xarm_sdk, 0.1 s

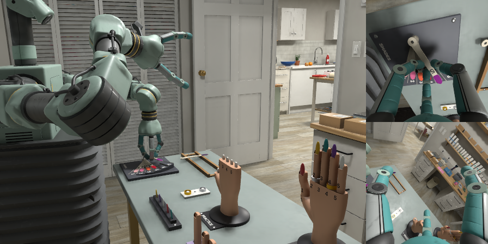R 461 -140 1179, 78 56 -29, 61 -78 13, 142, tips 0 -82 147, 71 41 147, -71 41 147. L 403 130 812, 0 0 -100, 87 49 0, 14, tips 0 17 147, 11 -8 147, -11 -8 146. Base. Camera 295 -1040 1201, 20 96 -21, 98 -21 -3
right.set_servo_cartesian([461.5, -140.0, 1178.6, 155.2, -71.2, 61.7])
right.set_gripper_position(850)
right.move_thumb(0.0, -81.8, 146.7)
right.move_index(70.7, 40.8, 146.7)
right.move_middle(-70.7, 40.8, 146.7)
left.set_servo_cartesian([403.2, 130.2, 812.1, 179.9, -0.1, 119.3])
left.set_gripper_position(82)
left.move_thumb(0.0, 17.0, 147.2)
left.move_index(11.4, -7.8, 146.9)
left.move_middle(-11.4, -7.7, 146.4)
base.move(0.0, 0.0, 0.0)

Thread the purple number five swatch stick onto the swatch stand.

right.set_servo_cartesian([461.7, -140.0, 1178.5, 154.9, -71.3, 62.0])
left.set_servo_cartesian([402.8, 129.9, 811.5, 179.9, -0.1, 118.9])
left.set_gripper_position(1)
left.move_thumb(0.0, 13.1, 146.3)
left.move_index(9.3, -5.4, 146.2)
left.move_middle(-10.3, -6.2, 146.0)
base.move(0.1, 0.0, 0.0)
